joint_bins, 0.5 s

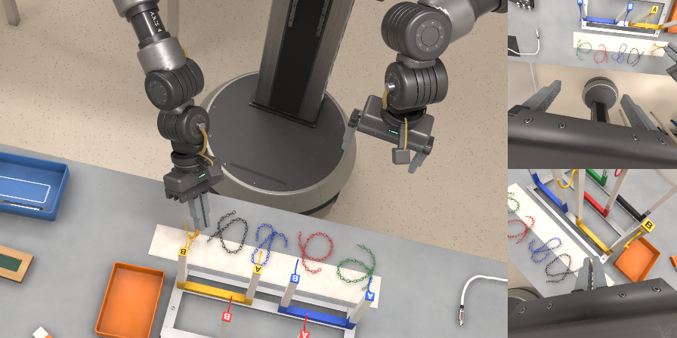R joints 96 8 -124 72 -27 -3 92, 714 -11 139, 47 39 -79, 85 -43 29, 4. L joints 131 21 -128 83 -74 40 145, 579 256 368, 0 0 -100, 0 -100 0, 110. Torso joints 758. Camera 1298 159 1422, -50 -8 -86, -33 94 11

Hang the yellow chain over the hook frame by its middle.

147 84 127 114 108 120 79 0 128 128 128 128 128 128 128 255 129
